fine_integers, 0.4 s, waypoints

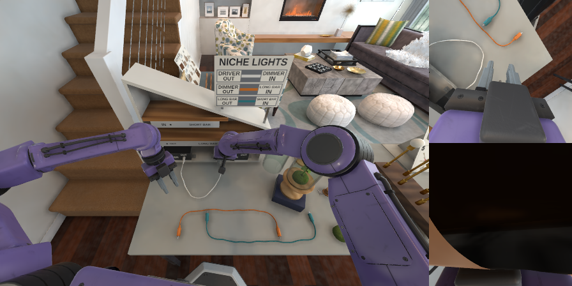R 597 42 51, 32 17 -93, 13 -98 -14, 12. L 375 206 156, -22 -26 -94, -74 67 -1, 31. Base. Camera 125 10 674, 68 9 -73, 14 -99 0
59659,4170,5140,-29355,-1560,-5008,1249,37497,20583,15620,11388,-25777,2097,3147,0,0,0

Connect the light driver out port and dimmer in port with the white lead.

60897,4336,5029,-29248,-1531,-5328,0,37831,20554,15490,11379,-25745,2083,3147,24,0,1
